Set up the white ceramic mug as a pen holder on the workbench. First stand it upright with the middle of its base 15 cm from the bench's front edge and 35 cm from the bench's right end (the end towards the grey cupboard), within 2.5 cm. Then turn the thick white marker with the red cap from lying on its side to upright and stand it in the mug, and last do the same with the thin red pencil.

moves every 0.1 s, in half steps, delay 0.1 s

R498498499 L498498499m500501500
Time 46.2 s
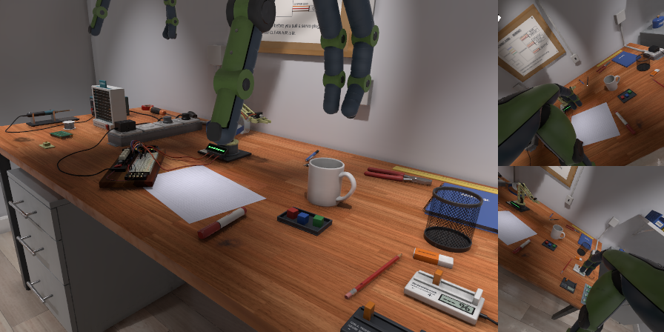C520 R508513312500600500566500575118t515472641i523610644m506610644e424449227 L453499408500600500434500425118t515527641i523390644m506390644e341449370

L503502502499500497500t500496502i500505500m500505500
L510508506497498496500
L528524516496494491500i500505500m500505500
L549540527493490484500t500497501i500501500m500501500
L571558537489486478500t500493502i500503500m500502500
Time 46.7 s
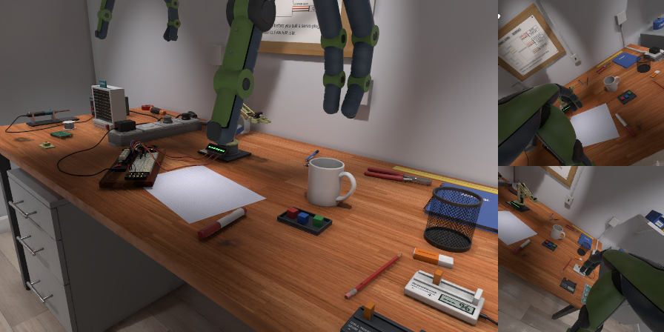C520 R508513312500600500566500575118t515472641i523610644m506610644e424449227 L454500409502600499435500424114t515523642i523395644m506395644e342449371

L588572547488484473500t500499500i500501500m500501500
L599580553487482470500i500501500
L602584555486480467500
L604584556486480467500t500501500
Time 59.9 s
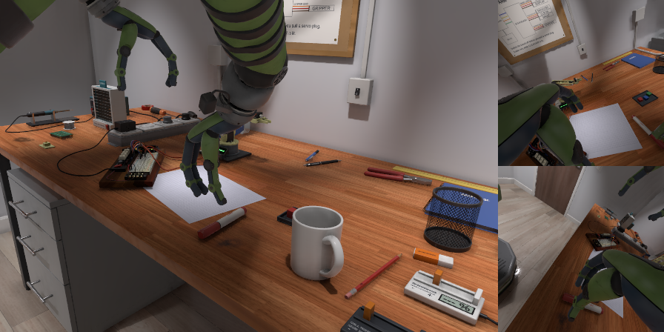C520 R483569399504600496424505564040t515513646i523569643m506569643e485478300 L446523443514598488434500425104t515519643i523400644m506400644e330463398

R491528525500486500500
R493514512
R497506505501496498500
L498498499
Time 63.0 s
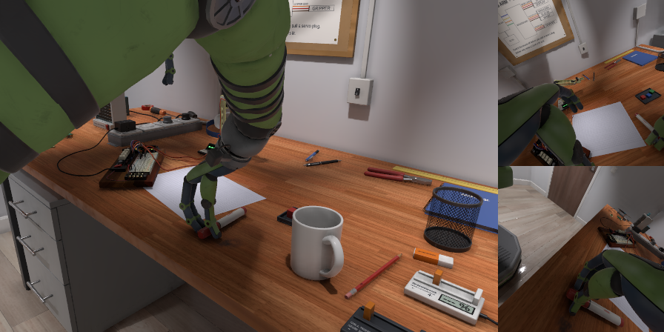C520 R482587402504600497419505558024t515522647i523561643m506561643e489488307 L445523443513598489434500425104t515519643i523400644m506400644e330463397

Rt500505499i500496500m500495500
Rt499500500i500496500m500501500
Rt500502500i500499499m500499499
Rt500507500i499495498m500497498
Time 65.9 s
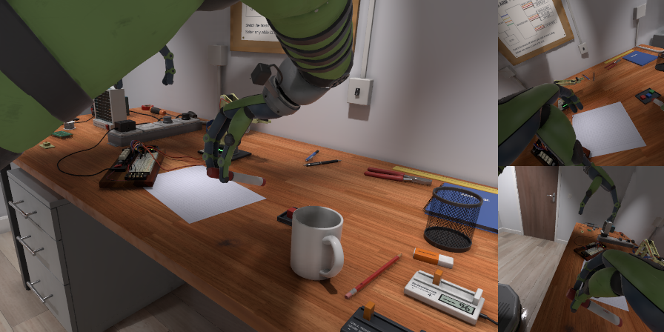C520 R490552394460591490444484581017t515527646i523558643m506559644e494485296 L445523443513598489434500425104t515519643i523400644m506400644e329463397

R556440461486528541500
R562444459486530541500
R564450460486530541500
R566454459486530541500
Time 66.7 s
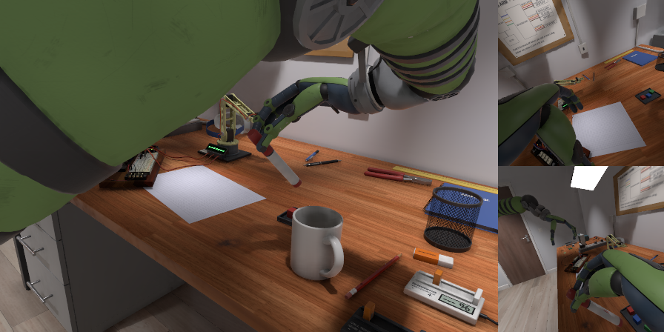C520 R509536382422563498482480596017t515527646i523558643m506559644e502491286 L445523443513598489434500425104t515519643i523400644m506400644e330463397

R567484466486528538500
R566488468486528538500
R561494472487528539500t503514500m499493497
R557502477488526537500
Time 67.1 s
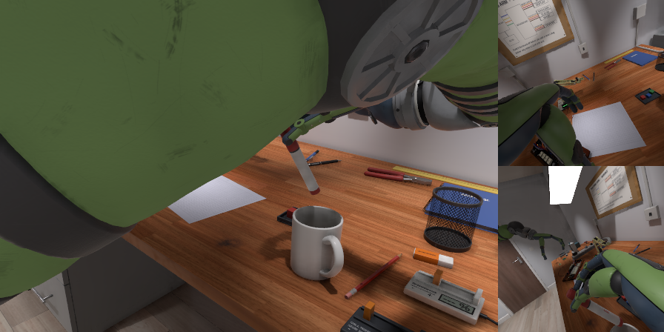C520 R519533377411545507501485599017t515526646i523558643m506558644e506495281 L445523443513598489434500425104t515519643i523400644m506400644e330463397

R546516480490522531500
R535534487492518523500
R523556492
R514574499498506508500
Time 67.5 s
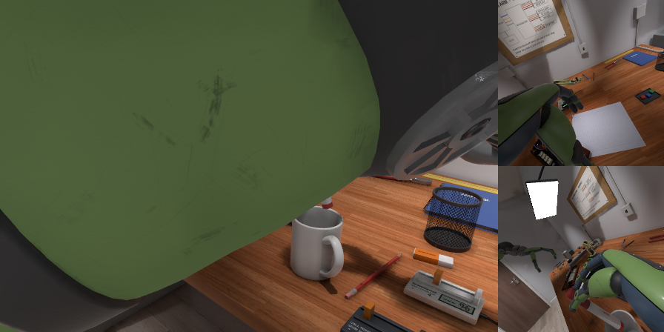C520 R525537375407532515513491599017t516526647i523558643m505558643e509500279 L445523443513598489434500425104t515519643i523400644m506400644e330463397

R511586501
R508588502
R506584501t500514500m500495498
R504576500
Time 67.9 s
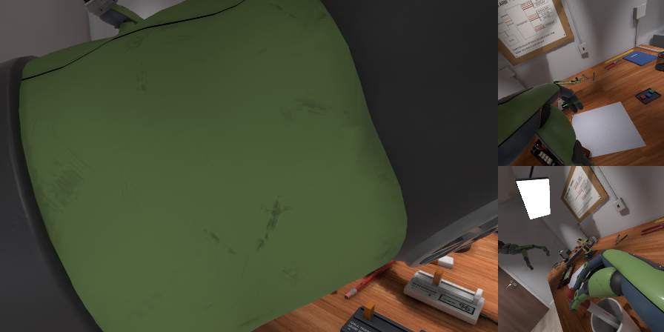C520 R527551376406530516514492599017t516526647i523558643m506558643e512508280 L445523443513598489434500425104t515519643i523400644m506400644e330463397

R500562500 L498498499
R500546500
R498530499
R498516499
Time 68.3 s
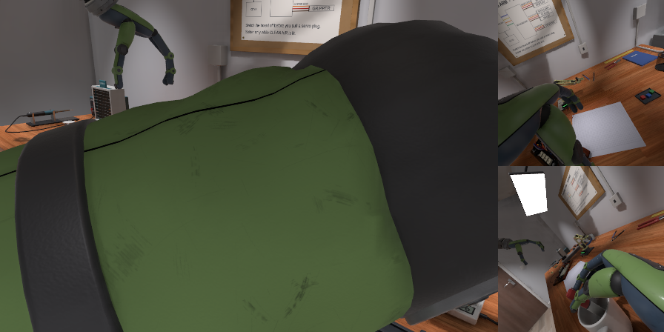C520 R527560376406530516514492599017t515526647i523558643m506558644e514513281 L445523443513598489434500425104t515519643i523400644m506400644e330463397

hold
hold
hold
hold
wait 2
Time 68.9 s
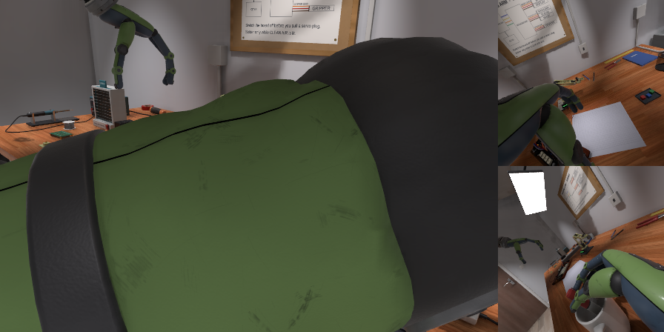C520 R527561376406530516514492599017t515526647i523558643m506558644e514513281 L445523443513598489434500425104t515519643i523400644m506400644e330463397

R497498501
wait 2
Rt500507500i499496499m500497499
Rt500499500i500499500m500499500
Ri500501500m500501500
Rt500499500i500502500m500502500
Rt500499500i500503499m500503499
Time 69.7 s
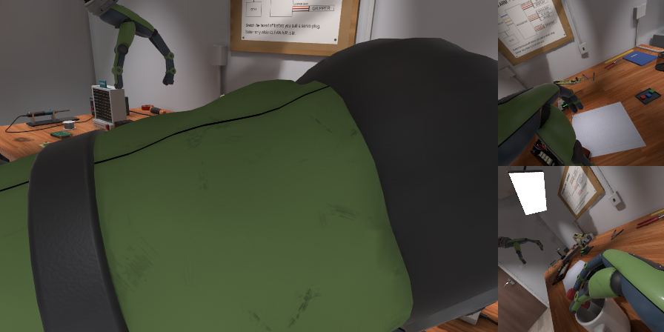C520 R527561376406530516514492599020t515524647i523559643m506559644e514513281 L445523443513598489434500425104t515519643i523400644m506400644e330463397

Rt500498501i500503500m500503500
Rt500491500i500507500m500507500
Ri500505501
Ri500504500
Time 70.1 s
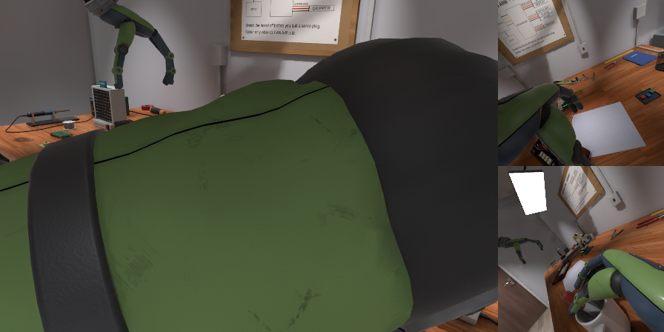C520 R527561376406530516514492599034t515517647i523566643m506566644e514513281 L445523443513598489434500425104t515519643i523400644m506400644e330463397

Ri500501500
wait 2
R504494497t500499500
R512488495
R526478494
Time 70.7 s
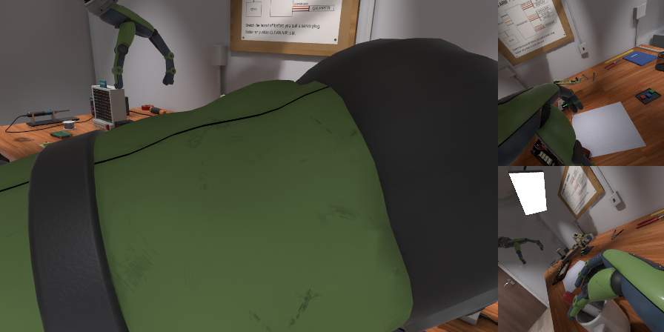C520 R528560376406530516514492599038t515514647i523567643m506567644e514513281 L445523443513598489434500425104t515519643i523400644m506400644e330463397

R539470492498504499500t500502500i500498501m500497500
R546466491492508498500t500508500i500492501m500492500
R546466491488516498500t500511500i500490500m500490500
R538470494481524496500t500503500i500497499m500499499
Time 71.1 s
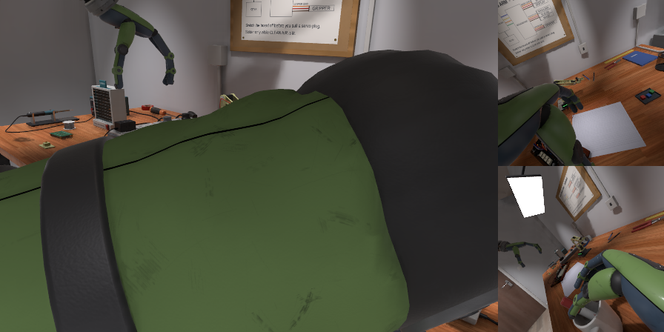C520 R535556375407532519518495598024t515521647i523560644m506560644e514513282 L445523443513598489434500425104t515519643i523400644m506400644e330463397

R528476495475532495500t500499500i500497500m500499500
R519480495471536495500t500503500i500498500m500498500
R516482495468538496500t500505500i499496499m500497500
R514482496467540493500t500501500i500498500
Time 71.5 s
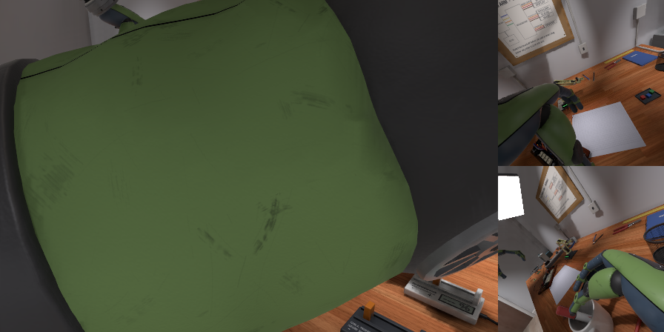C520 R539553375411536529533506594020t515523647i523557644m506558644e512506279 L445523443513598489434500425104t515519643i523400644m506400644e330463397

R513484498467540493500t500499500i500499500
R510482499467540493500t500505500i500496499m500498499
R512482500467540493500t500501499i500501500m500499500
R513482498467540493500t500502500i500499500
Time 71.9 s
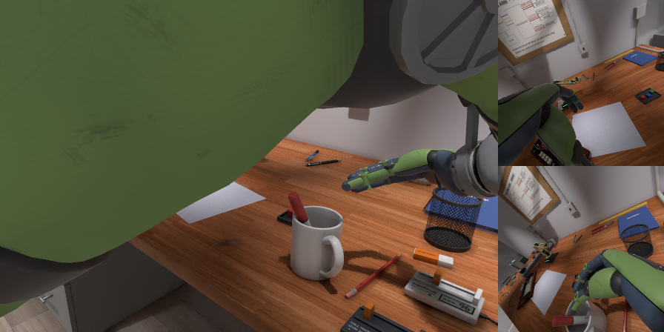C520 R542551375421546541555523580014t515527647i523554643m506556643e504489274 L445523443513598489434500425104t515519643i523400644m506400644e330463397

R513482498467540493500t500499500i500502501
R510482499467540493500
R512482500467540493500
R511482501467540493500
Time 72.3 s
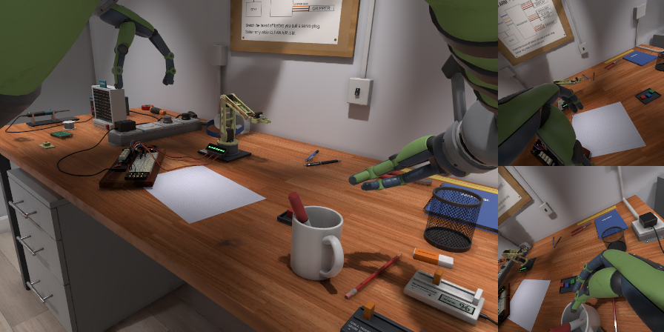C520 R545549376432556548572535561015t515526647i523556644m506557643e495478275 L445523443513598489434500425104t515519643i523400644m506400644e330463397

R511482501467542493500
R511482501467540493500
R511482501467540493500
R511482504467540493500
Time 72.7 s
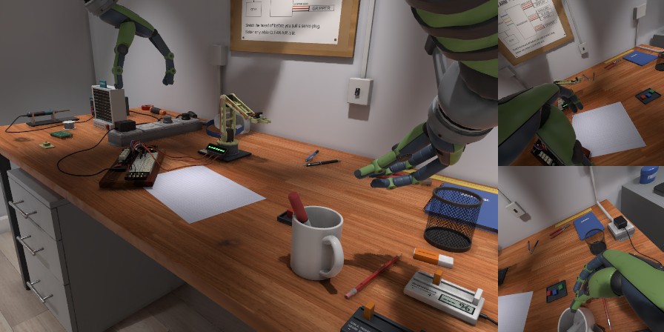C520 R547548376444565550582541539015t515526647i523556644m506557643e489472278 L445523443513598489434500425104t515519643i523400644m506400644e330463397

R511482504467540493500
R511480504467540493500
R511482504467540493500
R511488504467540493500
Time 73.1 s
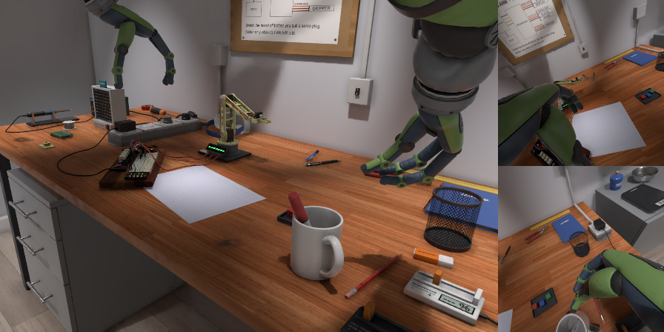C520 R550546377456576549589543512015t515526647i523556644m506557643e480467286 L445523443513598489434500425104t515519643i523400644m506400644e330463397

R510498506467540493500e451502583
R510514506466540495500e456514590
R510530506464540494500e463526594
R510548506464540494500
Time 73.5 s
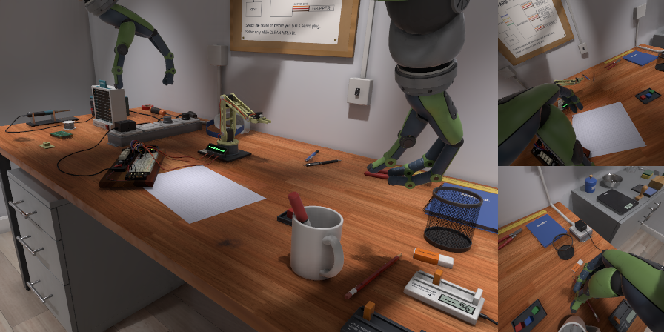C520 R553548377470586541590540481015t515526647i523556644m506557643e472467301 L445523443513598489434500425104t515519643i523400644m506400644e330463397

R512560507465540492500
R511568509467540493500
R511570509467540493500
R514572508466540495500
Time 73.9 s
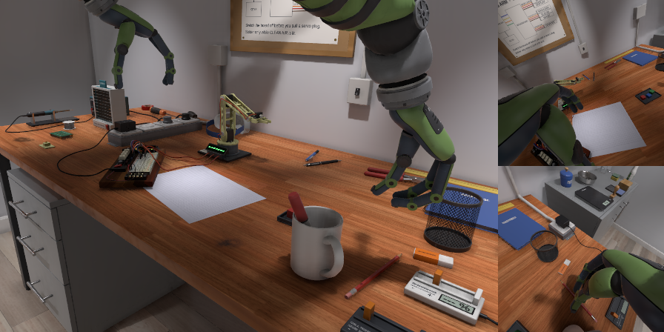C520 R556557378480593531585533458015t515526647i523556644m506557643e469473312 L445523443513598489434500425104t515519643i523400644m506400644e330463397

R511572509466540495500
R512568507469538494500
R510560506473532494500
R509544505480524495500
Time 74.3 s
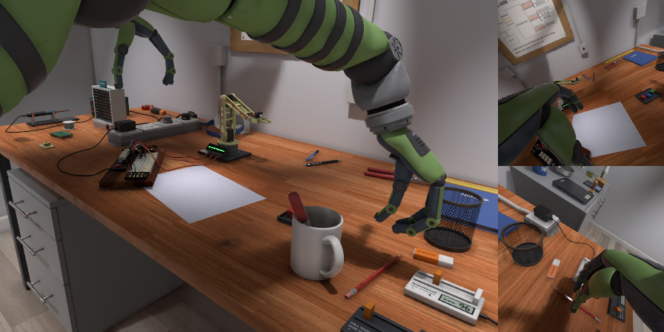C520 R558569378488598518573521435015t515526647i523556644m506557643e469487327 L445523443513598489434500425104t515519643i523400644m506400644e330463397

R505530503486516497500
R503516499492510498500
hold
R499502497
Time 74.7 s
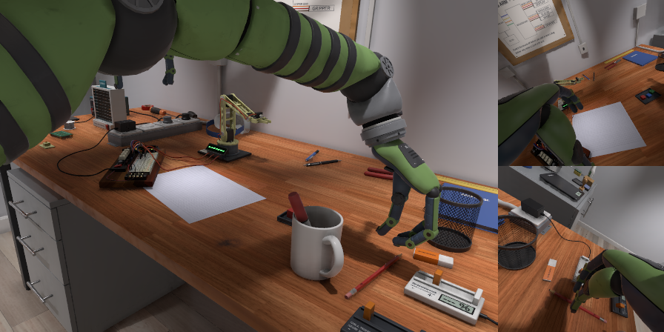C520 R560574379491599511567514427015t515526647i523556644m506557643e471497333 L445523443513598489434500425104t515519643i523400644m506400644e330463397

hold
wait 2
R498508499
R498522499
R497544498
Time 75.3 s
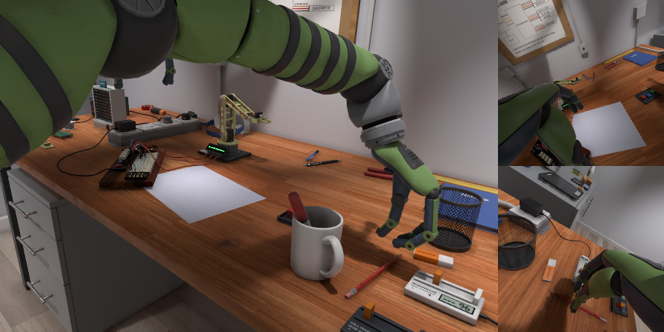C520 R560575379491599510567514427015t515526647i523556644m506557643e471497333 L445523443513598489434500425104t515519643i523400644m506400644e330463397

R497560498
R497562498
R497554496
R499538497
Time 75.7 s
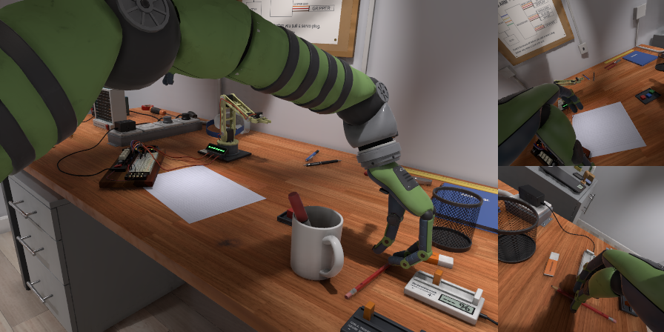C520 R559585379491599510567514427015t515526647i523556644m506557643e471501335 L445523443513598489434500425104t515519643i523400644m506400644e330463397

R499524497
hold
hold
hold
Rt500504499i500496500m500496500
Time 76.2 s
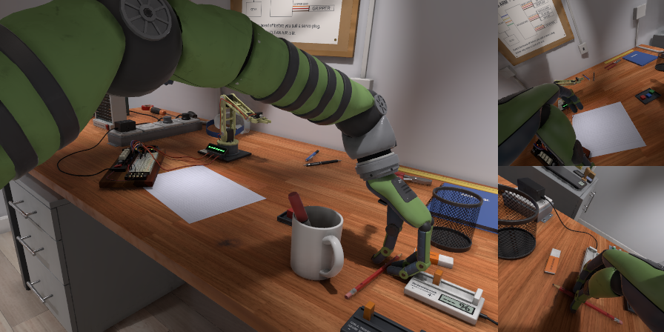C520 R559587378491599510567514427015t515526647i523555643m506557643e471502335 L445523443513598489434500425104t515519643i523400644m506400644e330463397

hold
Rt500505499m500496500
Rt500505500i500497501m500496501
R497502498t500505499i501497501m500496500
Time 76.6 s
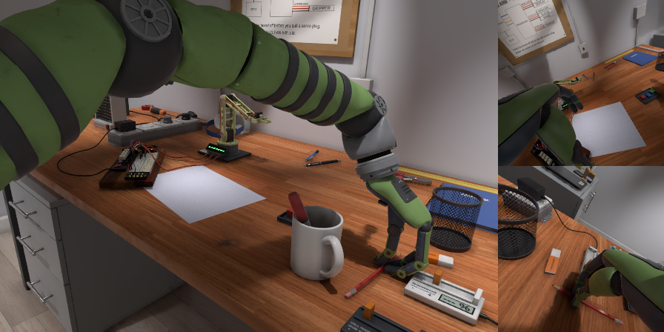C520 R560588378491599510567514427005t515531646i523551643m506552643e471502335 L445523443513598489434500425104t515519643i523400644m506400644e330463397

Rt499500500i501502501m500495500
Rt500501500i500501500m500499500
Rt500504500i499498499m500499499
Rt501507500i499497499
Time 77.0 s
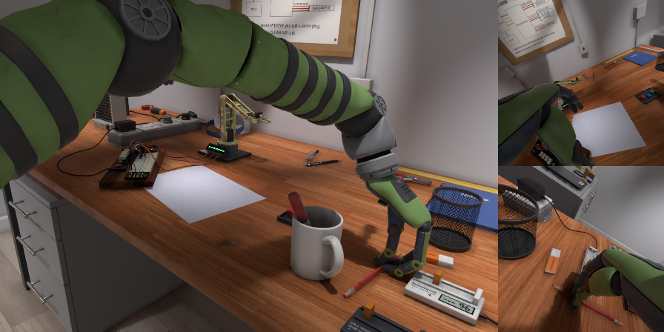C520 R559587378491599511567514427002t515532646i523549643m506550644e471502335 L445523443513598489434500425104t515519643i523400644m506400644e330463397

hold
hold
hold
R498500499
R498498499501502498500
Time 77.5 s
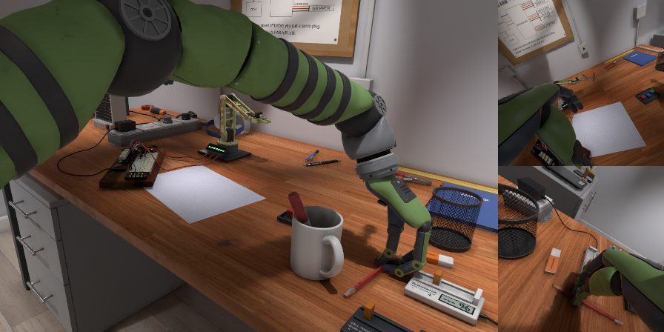C520 R559588378491599511567514427001t515533646i523549643m506550643e471502335 L445523443513598489434500425104t515519643i523400644m506400644e330463397

R501490498500502496500
R504480500501504489500
R512474502502506488500
R519474506503510486500
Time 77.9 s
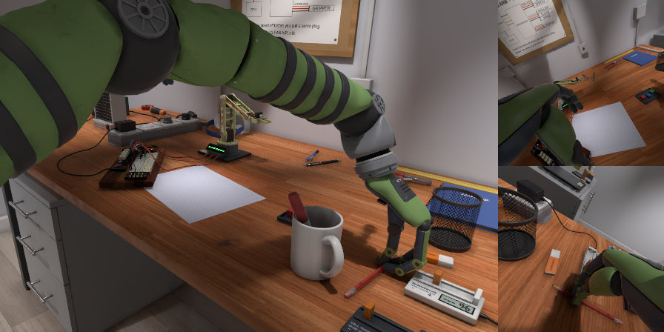C520 R560586379494599511566512426000t515534646i523548643m506550644e470501336 L445523443513598489434500425104t515519643i523400644m506400644e330463397

R534480510501516489500
R549488514499522493500
R554496514499522497500
R548504513501518498500
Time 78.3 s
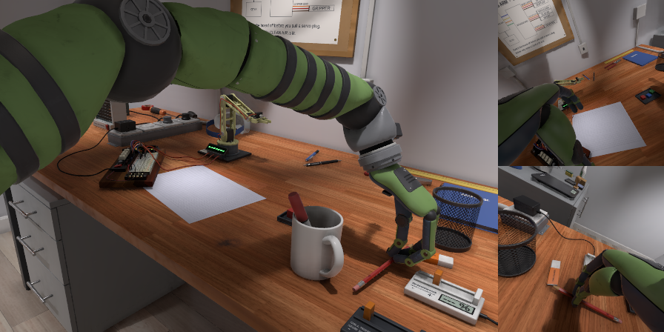C520 R566583381501599512560509420000t515534646i523548643m506550644e475509336 L445523443513598489434500425104t515519643i523400644m506400644e330463397

R530508508501512498500
R514508503
R504506500502504501500t500502500i500499500
Rt500499500i500500501m500499500
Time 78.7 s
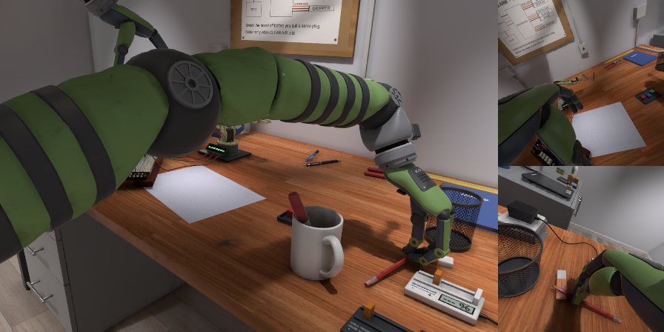C520 R571584382502599512555508417000t515534646i523548643m506550644e480517336 L445523443513598489434500425104t515519643i523400644m506400644e330463397

Ri500501500m500501500
R499502497500500500500t500498500i500502500m500502500
Rt500498500i500503499m500504500
Rt500497501i500504500m500504500
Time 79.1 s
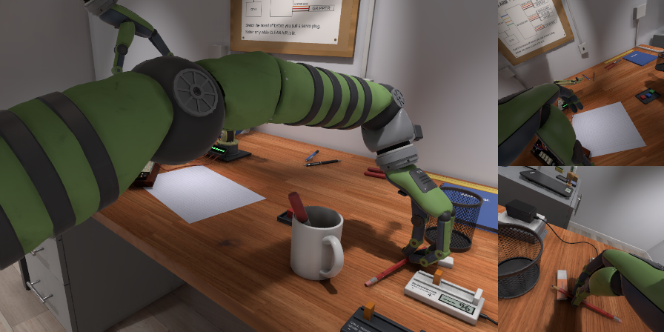C520 R571585382502599512554509416002t515533646i523549643m506551644e481518335 L445523443513598489434500425104t515519643i523400644m506400644e330463397

Rt500496501i500504500m500503500
hold
Rt500497499m500501500
Rt500498499
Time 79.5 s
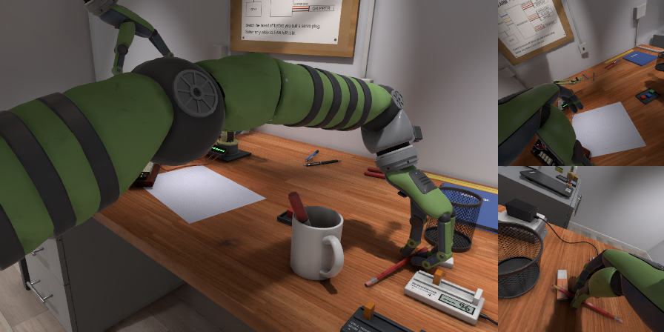C520 R572585382502599512554509416012t515527647i523554643m506555644e481518335 L445523443513598489434500425104t515519643i523400644m506400644e330463397

Ri500501501
hold
Rt500499500
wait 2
R500506500
R500514500t500503500i500497500m500497500
R500514500t500505500i500494500m500495500
R498508499
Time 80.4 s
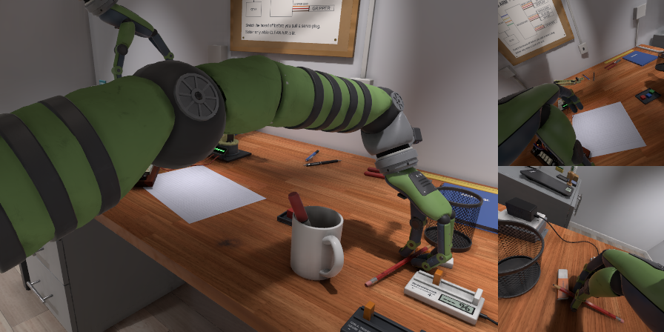C520 R572586382502599512554509416011t515528646i523554644m506554644e482519335 L445523443513598489434500425104t515519643i523400644m506400644e330463397

Rt500504500i500494500m500495500
Rt500502500i500498499m500499500
Rt500506500i499497498m500499499
Rt501509500i499496497m500498498
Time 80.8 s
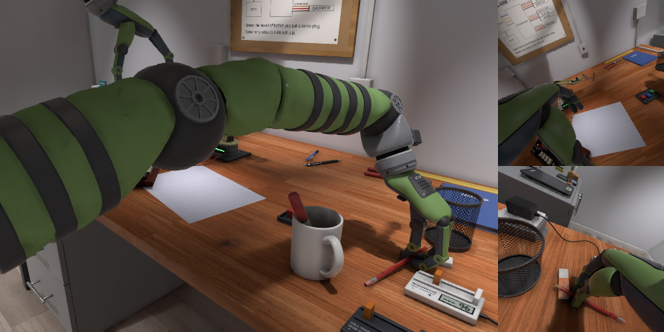C520 R572587382502599512554509416006t515530646i523550645m506551644e482519336 L445523443513598489434500425104t515519643i523400644m506400644e330463397

R499492497
R499482497i499495498
R499466497
R498454499
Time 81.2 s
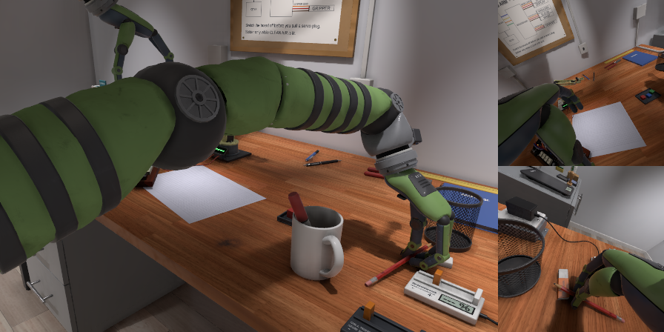C520 R572585382502599512554509416004t515532647i523550644m506551644e482519335 L445523443513598489434500425104t515519643i523400644m506400644e330463397

R498452499
R499462497
R499476497
hold
